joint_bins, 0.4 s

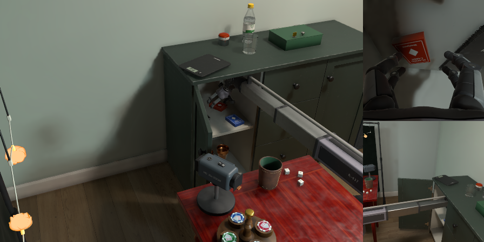R joints 67 247 268 7 -59 -103, 515 -1023 493, 30 -44 -85, 82 57 0, 86, tips 19 -51 147, 18 51 147, -18 51 147, -18 -50 147. Torso joints 372. Camera 822 876 1638, -4 -83 -56, -100 5 -1

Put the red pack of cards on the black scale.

132 140 140 135 112 107 174 128 128 128 128 128 128 128 128 128 128 128 128 128
